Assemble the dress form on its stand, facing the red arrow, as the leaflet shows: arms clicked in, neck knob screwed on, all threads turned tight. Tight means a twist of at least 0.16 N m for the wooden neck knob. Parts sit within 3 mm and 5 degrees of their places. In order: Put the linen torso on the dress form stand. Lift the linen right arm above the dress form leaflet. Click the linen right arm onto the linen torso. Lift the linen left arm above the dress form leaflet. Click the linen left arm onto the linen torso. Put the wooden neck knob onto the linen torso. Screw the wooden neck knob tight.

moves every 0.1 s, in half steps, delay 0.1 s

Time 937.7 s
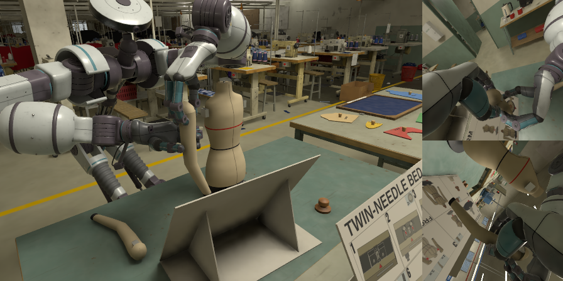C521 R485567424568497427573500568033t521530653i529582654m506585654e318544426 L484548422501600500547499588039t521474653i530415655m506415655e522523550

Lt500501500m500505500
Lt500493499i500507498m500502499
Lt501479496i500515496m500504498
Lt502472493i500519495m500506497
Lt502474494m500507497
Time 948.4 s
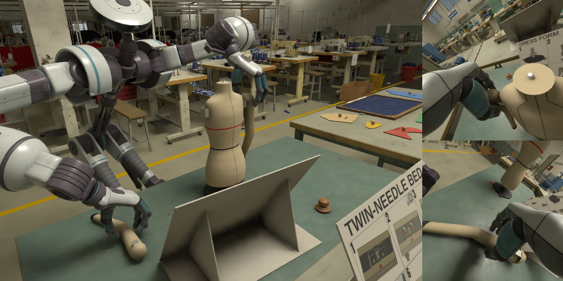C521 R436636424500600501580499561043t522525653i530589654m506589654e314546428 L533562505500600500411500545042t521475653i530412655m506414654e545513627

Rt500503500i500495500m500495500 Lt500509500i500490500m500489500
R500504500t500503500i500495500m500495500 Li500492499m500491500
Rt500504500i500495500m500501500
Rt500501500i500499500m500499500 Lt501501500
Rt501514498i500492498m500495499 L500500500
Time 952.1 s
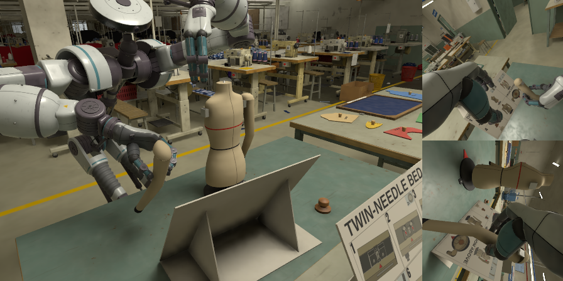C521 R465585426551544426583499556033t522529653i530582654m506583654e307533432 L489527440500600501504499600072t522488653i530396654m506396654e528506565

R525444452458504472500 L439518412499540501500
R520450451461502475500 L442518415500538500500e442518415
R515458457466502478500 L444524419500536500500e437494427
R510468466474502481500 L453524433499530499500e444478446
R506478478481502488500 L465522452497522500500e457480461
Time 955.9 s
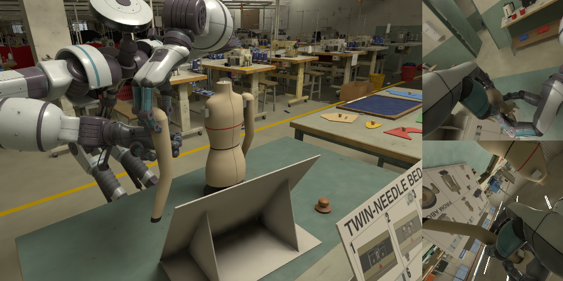C521 R471567412554497416584499554037t522527653i529583655m506584655e310538430 L469548410501600501545499589033t521470653i530415655m505418654e510508540

R492500512t500499500i500501500m500502500
R484500523t500495500i500506499m500506499 L504500504499502499500
R479502535t500493500i500510499m500508499 L512500508499508499500
R472504545t500492500i500511500m500510500 L523500516500518500500
R465506547t500492500i500511500m500510500 L534502525501528501500
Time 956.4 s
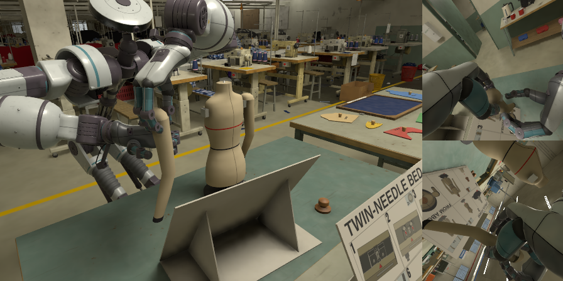C521 R468568418554497416584499554050t522521653i530592654m506592654e307534432 L471548411501600500549499587033t521470653i530415655m505418655e511510541

R458514535t500492500i500510500m500510500 L544504535501536501500e520530513
R451524518 L550506543500542500500e519512515
R448534498 L552504547500546500500e516510515
R448538483t500499500 L548504551501548501500e513518509
R459534477 L542504555501548501500e513510515
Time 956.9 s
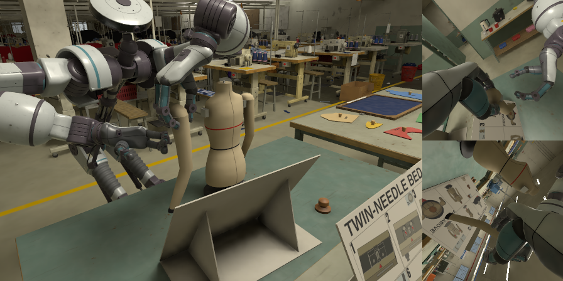C521 R455574423554497416584499554070t522513653i530603654m506603654e300524438 L483549422501600499577500564033t521470653i530415655m505418655e516515545

R472526480 L538504559501548501500e512498514
R485516489 L531504564503548500500e511498515
L526506567503546500500
L515504567503546500500
L508504569503548500500
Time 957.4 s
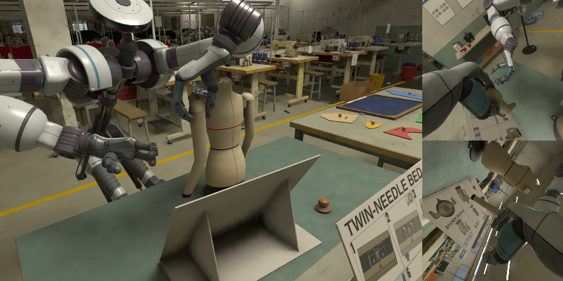C521 R450578420554497416584499554071t522512653i530603654m506603654e299522439 L491551438500600499596501526033t521470653i530415655m505418655e521518550

L501506571503548500500e513506515
L494506570504546501500
L486504569503546500500
L482504567503548500500
L479506565503546500500e509504508
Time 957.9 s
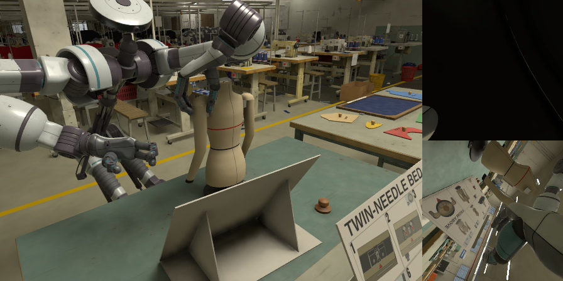C521 R450578420554497416584499554071t522512653i530603654m506603654e299522439 L490552456499600499599500484033t521470653i530415655m505418655e525521555

L480508560503542500500e509504511
L487508553503534500500e511506515
L494508543503524500500e509506511
L501508528503514500500e508506510
L506506517503506500500e506504511
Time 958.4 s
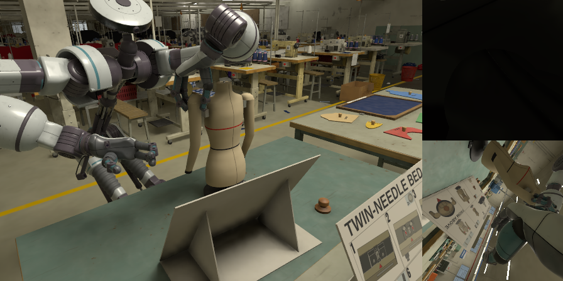C521 R450578420554497416584499554071t522512653i530603654m506603654e299522439 L487554470499600500589501454033t521470653i530415655m505418655e528522559

L506506508t505465489m501512495
L503500503
hold
hold
L500500500
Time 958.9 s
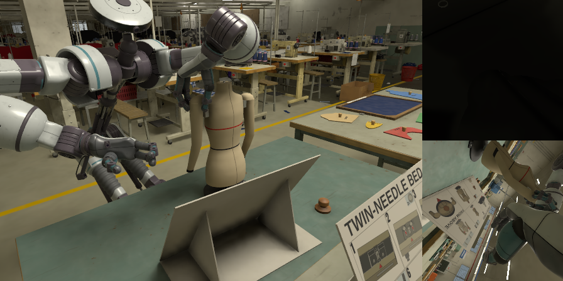C521 R450578420554497416584499554071t522512653i530603654m506603654e299522439 L488555471499600501588501453033t521470653i530415655m505419654e529523560

L501504501
L503506503
L504504504
hold
L500500500
hold
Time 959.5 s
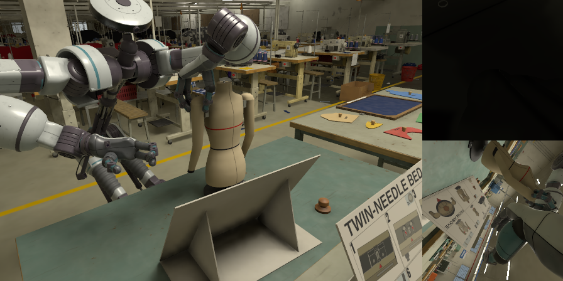C521 R450578420554497416584499554071t522512653i530603654m506603654e299522439 L489556472499600501588501453033t521470653i530415655m505419654e529523560

hold
hold
L500500500500498500500
L501502499
L503506500
L500510500
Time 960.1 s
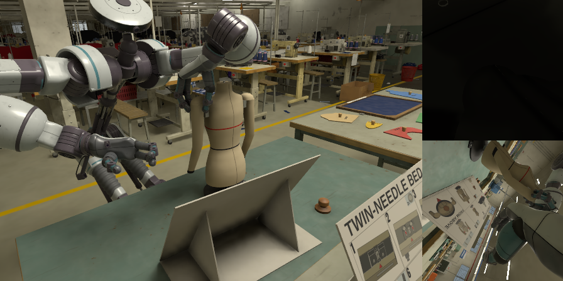C521 R450578420554497416584499554071t522512653i530603654m506603654e299522439 L489556472499600501589501454033t521470653i530415655m505419654e529524560

L500510500
L500510500
L500512500
L500512500501500501500
hold
